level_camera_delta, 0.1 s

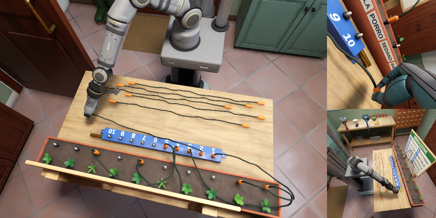R -362 822 362, -39 92 9, -34 -6 -94, 2, tips 12 30 105, 13 51 106, 6 36 57. Base. Camera 892, -4 91 42, 100 4 0

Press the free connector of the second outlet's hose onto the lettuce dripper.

R529483502487507481498t503516494i503483493m500500498 B500500500
